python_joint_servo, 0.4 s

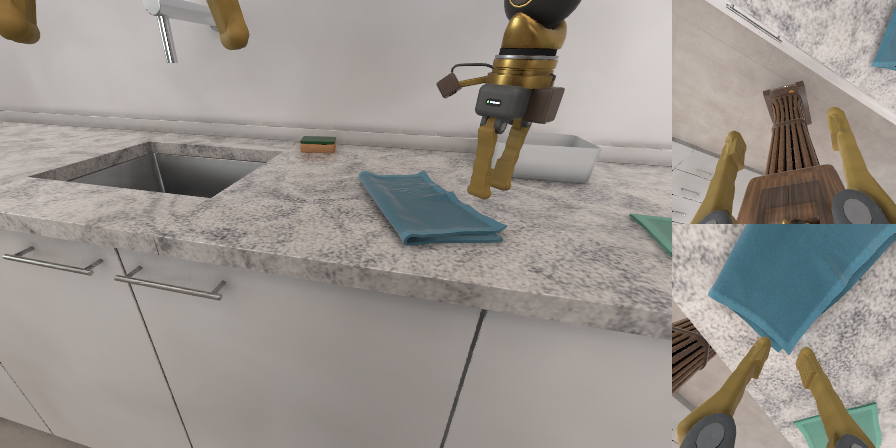R joints 147 30 -15 111 -32 -29 -6, 400 -433 1064, 3 -1 -100, 8 -100 1, 34. L joints 122 2 75 83 123 82 -105, 426 -59 1226, 0 0 -100, 0 -100 0, 100. Torso joints 534. Camera 169 -47 1206, 76 -46 -47, -52 -86 1
right.servo_j([2.569, 0.525, -0.253, 1.935, -0.560, -0.513, -0.111])
right.gripper.move(0.034)
left.servo_j([2.127, 0.031, 1.309, 1.448, 2.141, 1.432, -1.838])
left.gripper.move(0.100)
torso.move(0.534)

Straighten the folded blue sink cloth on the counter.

right.servo_j([2.515, 0.551, -0.306, 1.899, -0.419, -0.483, 0.065])
left.servo_j([2.126, 0.030, 1.309, 1.447, 2.141, 1.432, -1.839])
